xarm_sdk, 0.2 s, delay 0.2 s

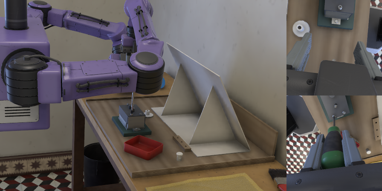R 420 68 1047, 0 0 -100, 99 -11 0, 30. L 434 244 938, -1 -58 -82, -100 1 0, 78. Base. Camera 30 -1315 1486, 28 90 -34, 96 -27 7
right.set_servo_cartesian([420.0, 67.9, 1047.3, -180.0, 0.0, 83.5])
right.set_gripper_position(268)
left.set_servo_cartesian([433.6, 244.4, 938.4, 179.7, -35.2, -90.4])
left.set_gripper_position(709)
base.move(0.0, 0.0, 0.0)

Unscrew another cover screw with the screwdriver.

right.set_servo_cartesian([419.6, 68.6, 1058.2, -179.7, 0.2, 114.5])
right.set_gripper_position(0)
left.set_servo_cartesian([433.9, 244.8, 937.5, 179.7, -35.2, -90.4])
base.move(0.2, 0.0, 0.0)
